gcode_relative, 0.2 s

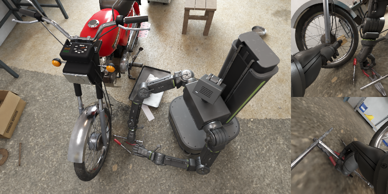R 553 -61 24, -3 3 -100, 58 82 1, 0, tips 15 34 88, 15 48 91, 5 38 53, -9 36 47, -18 35 43. L 533 54 170, 33 -44 -83, -73 44 -52, 0, tips 54 -81 67, 19 -68 88, 4 -71 94, -11 -66 89, -27 -58 76. Base. Camera 476 394 1551, -8 -47 -88, -95 30 -7

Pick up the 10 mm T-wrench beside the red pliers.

T1 G91 G1 X2.9 Y-2.5 Z17.5 A4.2 B5.6 C0.2 S0.0
T1 M100 (thumb) 1.6 4.8 -5.3
T1 M100 (index) 1.0 -4.0 -6.0
T2 G91 G1 X-2.6 Y-19.0 Z-5.8 A-0.3 B-0.2 C0.0 S0.0
